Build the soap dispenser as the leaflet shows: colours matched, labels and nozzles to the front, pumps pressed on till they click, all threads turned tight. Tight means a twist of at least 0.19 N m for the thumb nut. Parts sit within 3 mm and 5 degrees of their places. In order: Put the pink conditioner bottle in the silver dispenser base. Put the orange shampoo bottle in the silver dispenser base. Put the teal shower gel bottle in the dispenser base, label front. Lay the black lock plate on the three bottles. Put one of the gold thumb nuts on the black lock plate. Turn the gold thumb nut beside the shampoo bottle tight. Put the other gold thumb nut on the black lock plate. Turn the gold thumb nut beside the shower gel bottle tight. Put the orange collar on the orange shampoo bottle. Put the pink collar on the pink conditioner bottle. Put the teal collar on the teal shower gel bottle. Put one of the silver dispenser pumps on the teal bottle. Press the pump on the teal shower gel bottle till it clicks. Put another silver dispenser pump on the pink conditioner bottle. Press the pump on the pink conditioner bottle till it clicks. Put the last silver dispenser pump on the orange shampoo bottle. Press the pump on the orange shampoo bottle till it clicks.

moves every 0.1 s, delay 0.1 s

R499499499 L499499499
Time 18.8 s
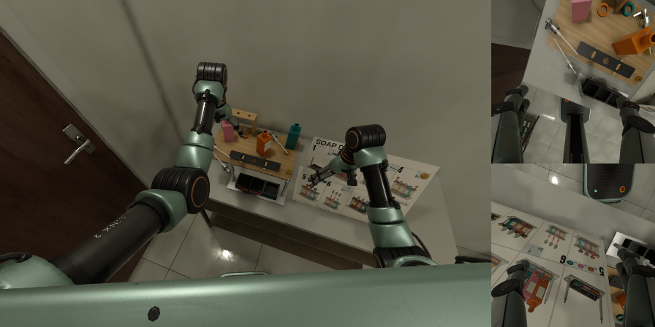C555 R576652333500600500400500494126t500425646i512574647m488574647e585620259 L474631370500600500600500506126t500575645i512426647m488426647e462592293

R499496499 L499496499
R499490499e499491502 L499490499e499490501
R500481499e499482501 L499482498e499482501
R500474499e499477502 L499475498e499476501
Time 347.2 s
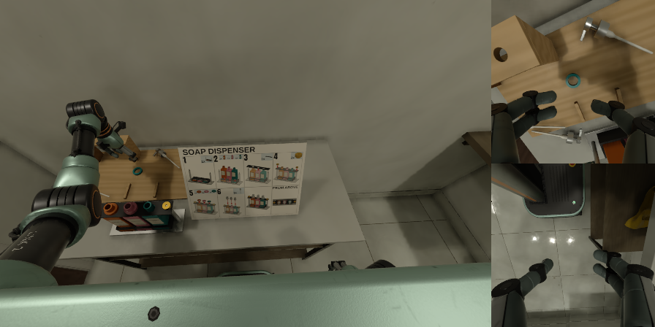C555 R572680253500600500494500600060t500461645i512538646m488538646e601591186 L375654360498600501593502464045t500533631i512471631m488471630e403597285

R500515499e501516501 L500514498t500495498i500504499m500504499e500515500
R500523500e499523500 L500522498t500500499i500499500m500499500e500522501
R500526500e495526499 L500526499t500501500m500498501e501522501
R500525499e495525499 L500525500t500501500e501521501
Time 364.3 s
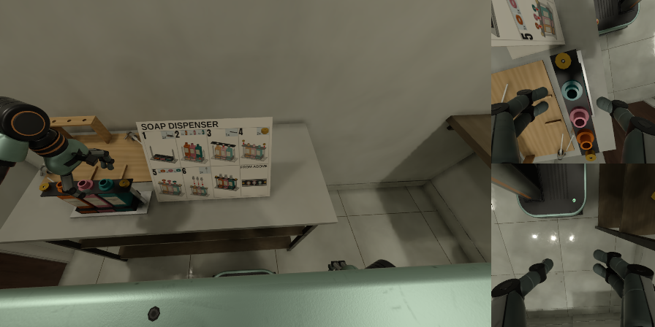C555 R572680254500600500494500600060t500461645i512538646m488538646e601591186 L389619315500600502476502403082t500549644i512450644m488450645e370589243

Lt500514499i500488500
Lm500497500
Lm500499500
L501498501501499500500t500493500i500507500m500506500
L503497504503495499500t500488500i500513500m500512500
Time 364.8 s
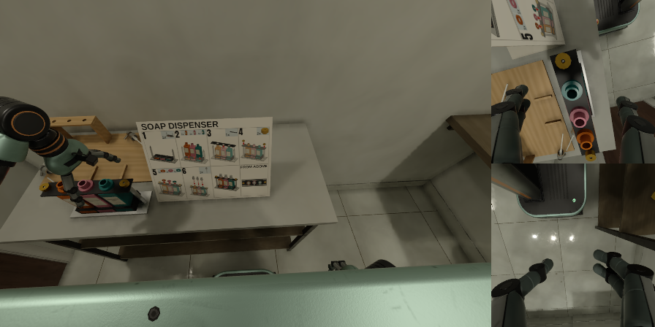C555 R572680254500600500494500600060t500461645i512538646m488538646e601591186 L389619315500600502476502403126t500575646i512425647m488426647e370589243

L507495509505488498500m500512500
L511493515509479497500t500491499i500510499m500511499
L514491521513473496500t500493500i500511500m500511500
L516489525515468495500t500494500i500511500m500511500
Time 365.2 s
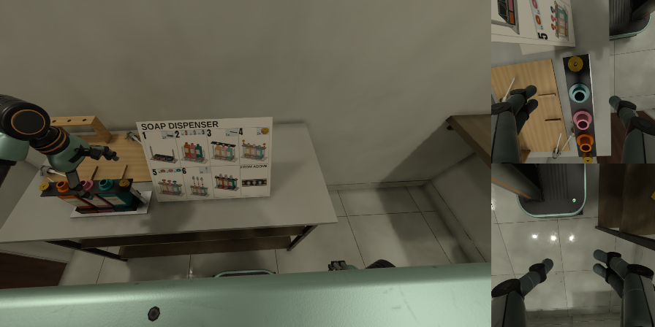C555 R572680254500600500494500600060t500461645i512538646m488538646e601591186 L392617319502600509492509401106t500563646i512439647m488440647e370590244

L516489528515466494500t500494500i500512500m500512500
L513489531514465493500t500494500i500511500m500512500
L508491535512465492500t500493500i500512500m500512500
L500494540508466489500t500492500i500512500m500512500
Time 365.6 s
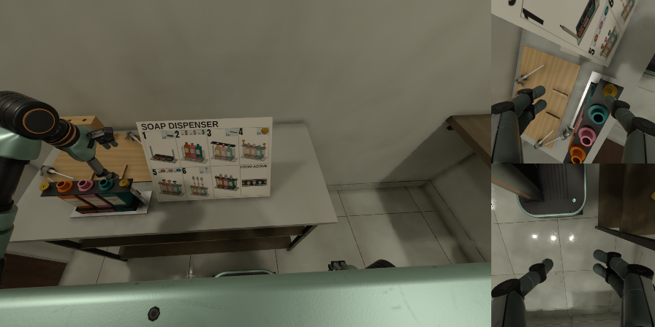C555 R572680254500600500494500600060t500461645i512538646m488538646e601591187 L398613332500596530539527412085t500555646i512453647m488453647e376596249

L495497543505466487500t500491500i500512500m500512500
L495498543503466484500t500491500i500512500m500511500
L502499539502466483500t500491500i500505500m500505500
L517499529502467481500t500491500i500505500m500504500
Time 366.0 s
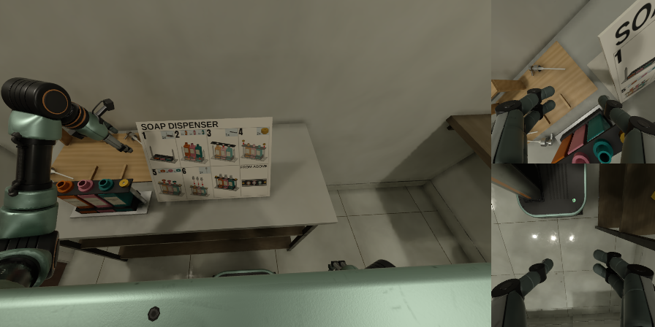C555 R572680254500600500494500600060t500461645i512538646m488538646e601591186 L397611349501593537580522444062t500545646i512466647m488467647e388603263

L532500520502467481500t500489500
L540505515500467482500t500499500i500502500
L541511515498467482500t500497499i500505499m500505499
L537521519495467482500t500494498i500507498m500507498
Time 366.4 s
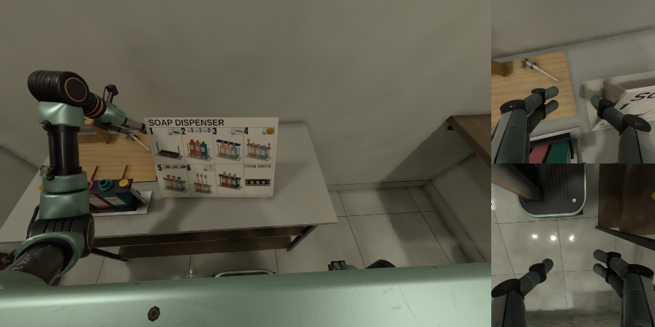C555 R572680254500600500494500600060t500461645i512538646m488538646e601591186 L407612359507591540599498487047t500534646i512470647m488470647e401607273

L529529522493467483500t500491498i500508498m500507498
L522535525491468483500i500505499m500505499
L518538527490468483500t500500501i500495501m500495501
L515539527489469484500
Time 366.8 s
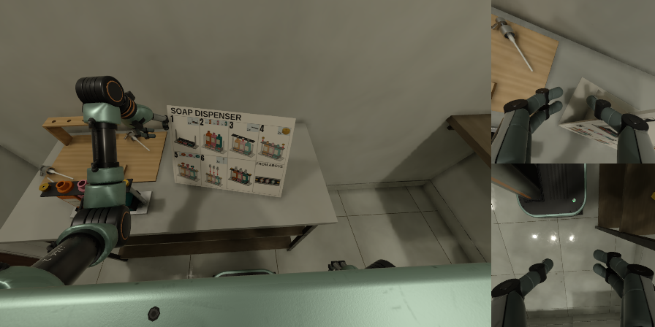C555 R572680254500600500494500600060t500461645i512538646m488538646e601591186 L419623368513592536590474534033t500527644i512478645m488477645e416610279

L514535524490472486500t500503502
L510526517493479490500
L506515510496487494500
hold
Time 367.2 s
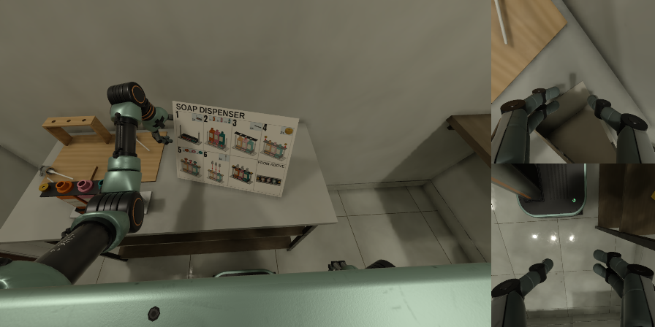C555 R572680253500600500494500600060t500461645i512538646m488538646e601591186 L425638378519594529564466569041t500530646i512472646m488472646e423606285

L500500500t500499499
L499499499
hold
B500501500
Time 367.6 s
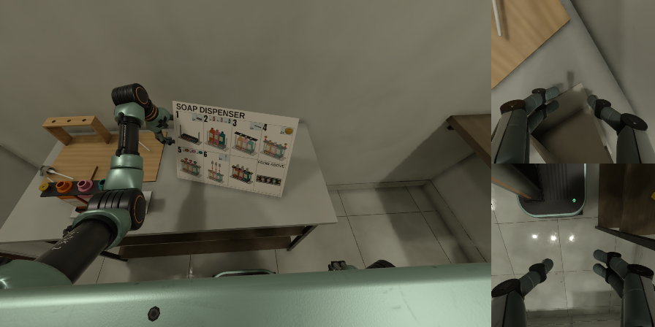C555 R572680253500600500494500600060t500461645i512538646m488538646e601591186 L426640379520594528560466572041t500529645i512472646m488471646e423605286

B502509500
B505521500
B508535500
B510546501
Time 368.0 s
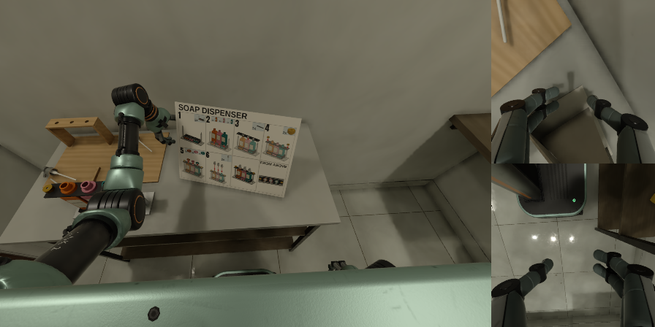C555 R571680254500600500494500600060t500461645i512538646m488538646e600591186 L425639380519594529560466572041t500529645i512472646m488471646e423605286

B512557501
B513562501
B514566500
B513563500
